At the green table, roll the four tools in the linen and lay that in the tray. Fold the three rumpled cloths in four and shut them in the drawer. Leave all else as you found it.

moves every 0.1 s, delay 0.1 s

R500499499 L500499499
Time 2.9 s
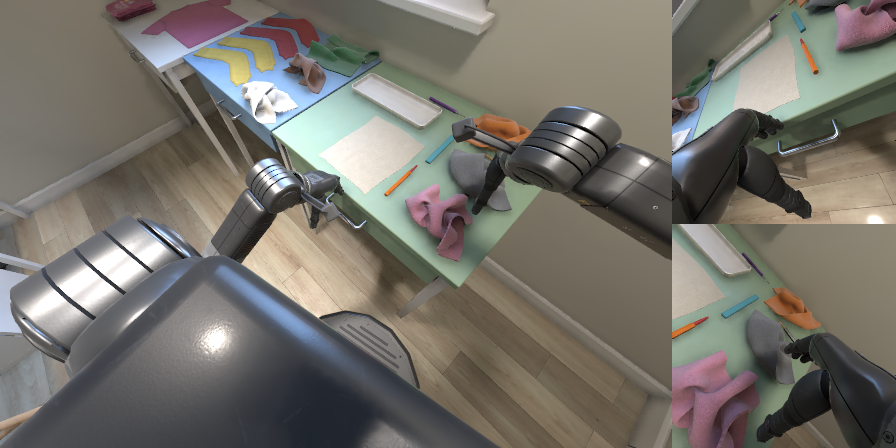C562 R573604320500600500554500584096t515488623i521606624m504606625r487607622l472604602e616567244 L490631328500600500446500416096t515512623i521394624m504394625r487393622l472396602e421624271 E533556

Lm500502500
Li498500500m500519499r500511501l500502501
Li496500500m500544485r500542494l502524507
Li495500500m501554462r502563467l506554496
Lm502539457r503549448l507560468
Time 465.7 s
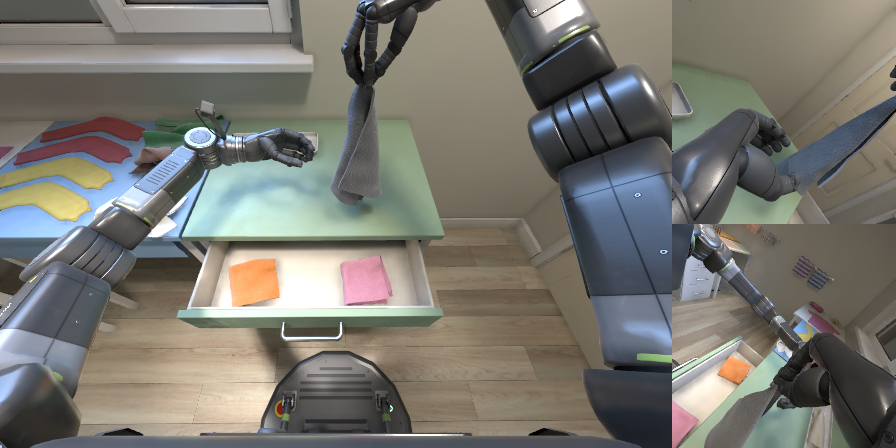C555 R518548350479596480407474475000t510545623i519551626m504562624r487552622l472554609e575542305 L485594359587518454454500411036t515479624i521428625m504427625r488427622l472424610e406588286 E500548

hold
hold
hold
hold
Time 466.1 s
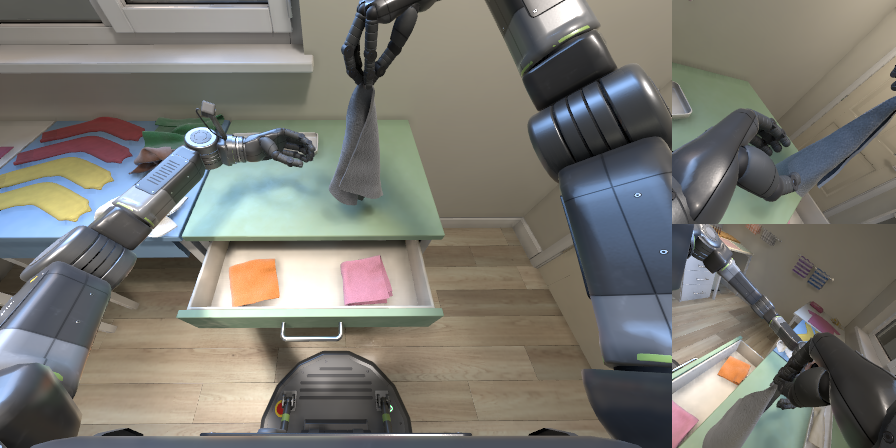C555 R518548350479596480407474475000t510545623i519551626m504562624r487552622l472554609e575542305 L485594359587518454454500411036t515479624i521428625m504427625r488427622l472424610e406588286 E500548

hold
hold
hold
hold
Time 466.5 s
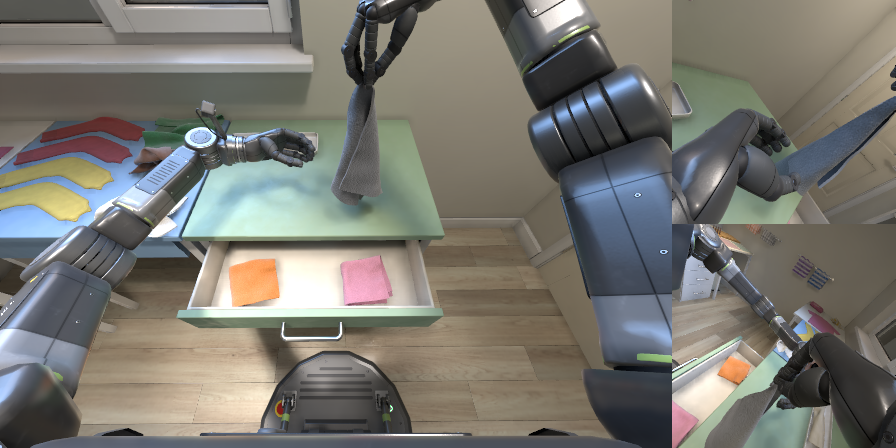C555 R518548350479596480407474475000t510545623i519551626m504562624r487552622l472554609e575542305 L485594359587518454454500411036t515479624i521428625m504427625r488427622l472424610e406588286 E500548

hold
hold
hold
hold
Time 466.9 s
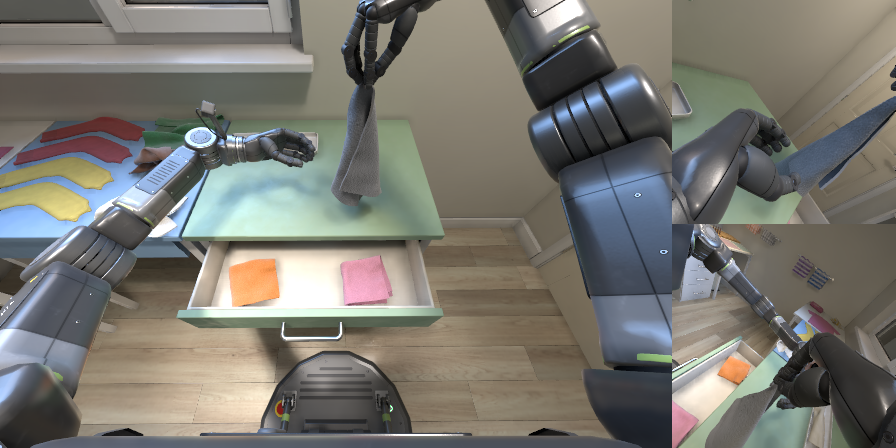C555 R518548350479596480407474475000t510545623i519551626m504562624r487552622l472554609e575542305 L485594359587518454454500411036t515479624i521428625m504427625r488427622l472424610e406588286 E500548

hold
hold
hold
hold
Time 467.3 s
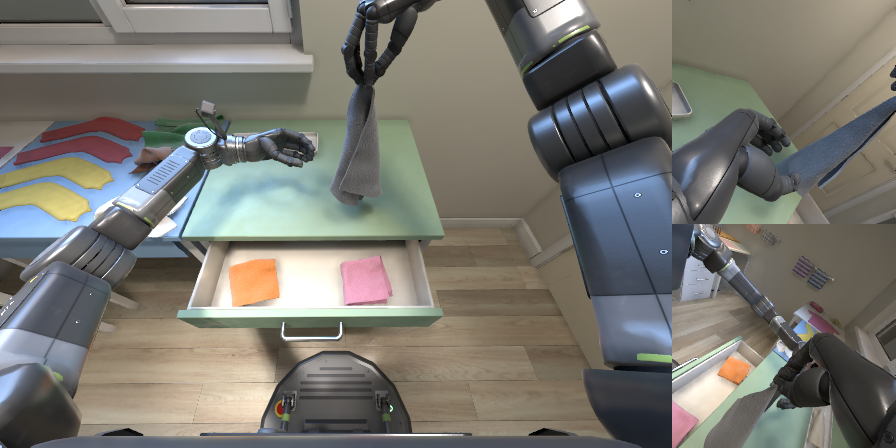C555 R518548350479596480407474475000t510545623i519551626m504562624r487552622l472554609e575542305 L485594359587518454454500411036t515479624i521428625m504427625r488427622l472424610e406588286 E500548

hold
hold
L501500495500498499500i500499500
L502502491499497499500t500501500m500499500r500499500l500499500
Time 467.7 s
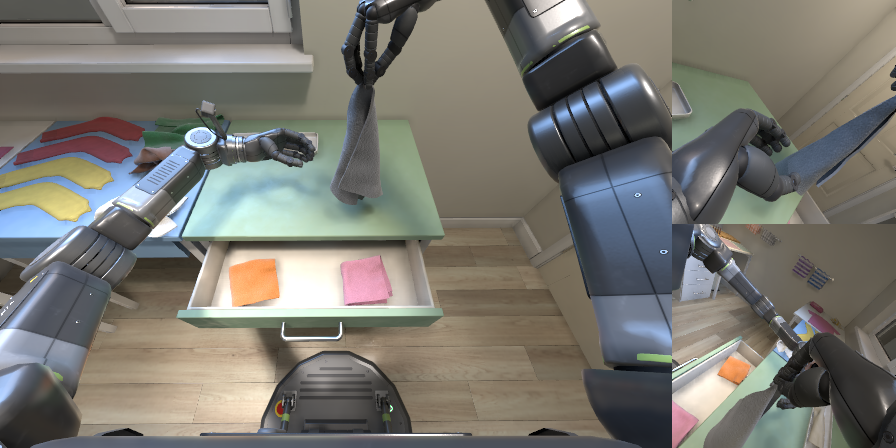C555 R518548350479596480407474475000t510545623i519551626m504562624r487552622l472554609e575542305 L485594359588517455454500411036t515479624i521428625m504427625r488427622l472424610e405589285 E500548

L503505486499495498500i500499500
L503505484499494498500t500502500i500498500m500498500r500498500l500498500
L504507482499493497500
L504506482499493497500t500502500i500498500m500498500r500498500
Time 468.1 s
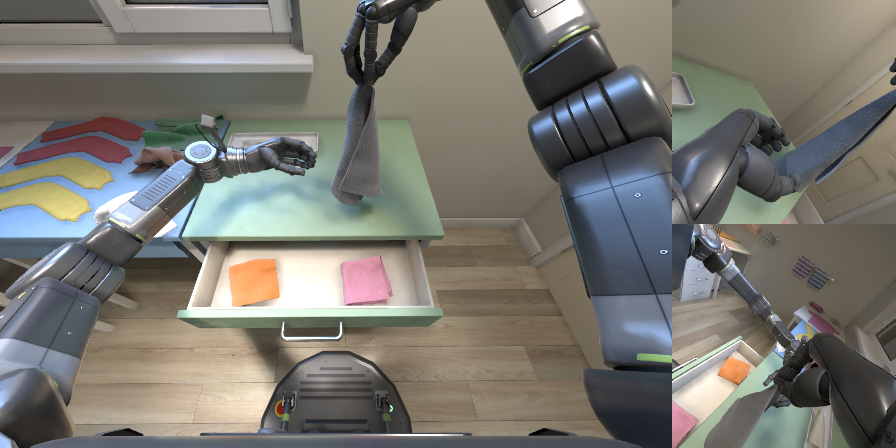C555 R518548350479596480407474475000t510545623i519551626m504562624r487552622l472554609e575542305 L486597354591514462462500408040t515481624i521425625m504426625r488425622l472423610e400593279 E500548

R501500499 L504507482499493497500l500499500
L504506483499493497500t500502500i500498500m500498500r500498500l500498500
L504507482499493497500
L504506482499493497500t500502500i500498500m500498500r500498500l500498500
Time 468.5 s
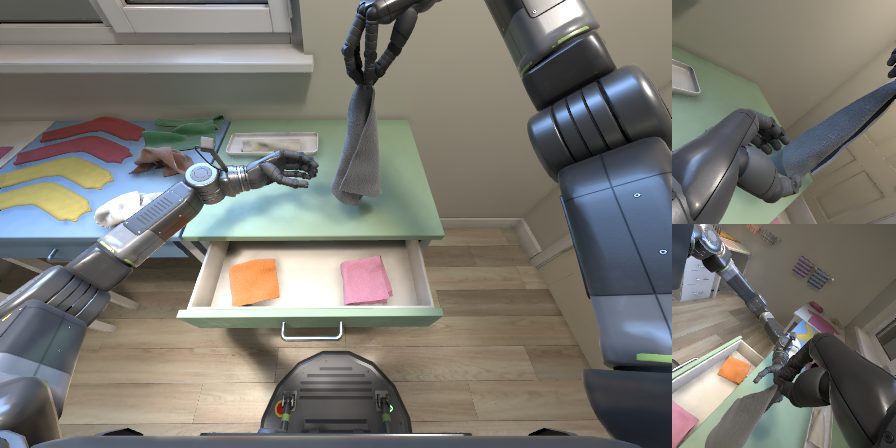C555 R518549350479596480407474475000t510545623i519551626m504562624r487552622l472554609e575542305 L488600347595510471471500404044t515483624i521423625m504424625r488423622l472421610e395597270 E500548

L504506482500493498500
L505506482500494498500t500502500i500498500m500498500r500498500l500498500
L505507482500494497500
L505507483499493497500
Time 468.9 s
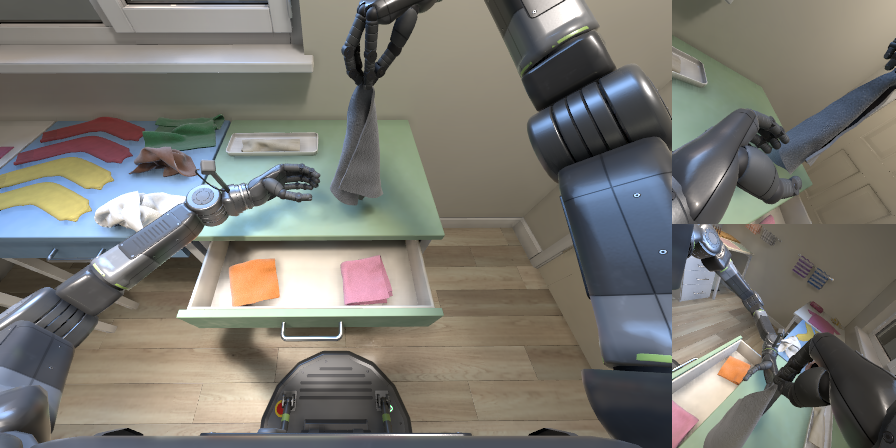C555 R518549350479596480407474475000t510545623i519551626m504562624r487552622l472554609e575542306 L490602341598506480480500402048t515485624i521421625m504421625r487421622l472419610e392600263 E500548

L506507483499493497500m500499500
L509506484500494498500
L512505486500496498500
L514504488500496498500
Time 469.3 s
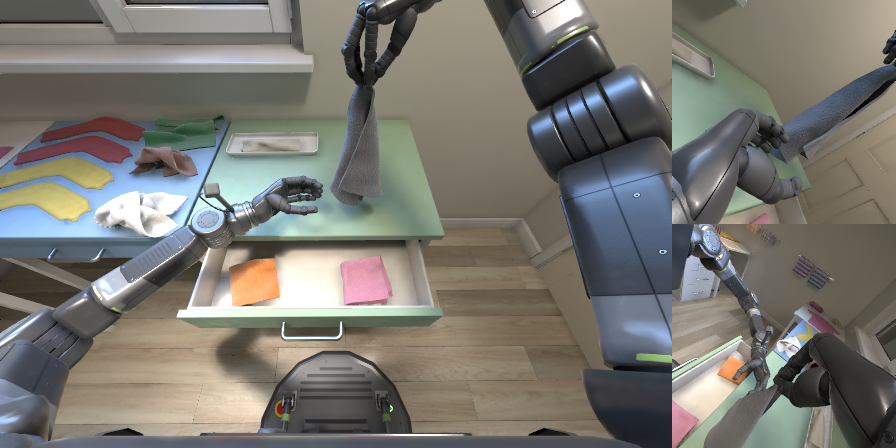C555 R518549350479596480407474475000t510545623i519551626m504562624r487552622l472554609e575542306 L493605335599503489489500401049t515485624i521421625m504421625r487421622l472419610e392604257 E500548

L515504489500496498500
L515504489500496499500
L516504488500497499500
L515503490500496499500
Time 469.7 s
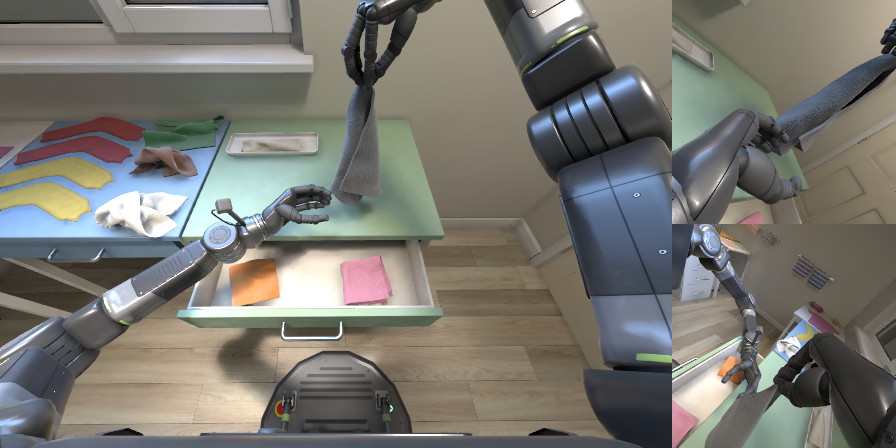C555 R518549350479596480407474475000t510545623i519551626m504562624r487552622l472554609e575542306 L498607331600501494494500400049t515485624i521421625m504421625r487421622l472419610e394607255 E500548

L516503492500496499500
L517502495
L518501497500498500500
L517500501500497500500
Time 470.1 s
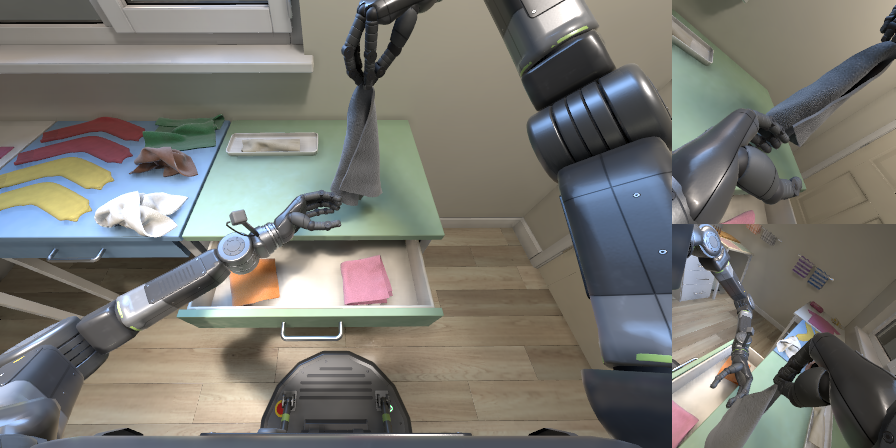C555 R518549350479596480407474475000t510545623i519551626m504562624r487552622l472554609e575542306 L505608329600500498498500400049t515485624i521421625m504421625r487421622l472419610e396608257 E500548

L513500507
L509499512
L505499516
L502499516
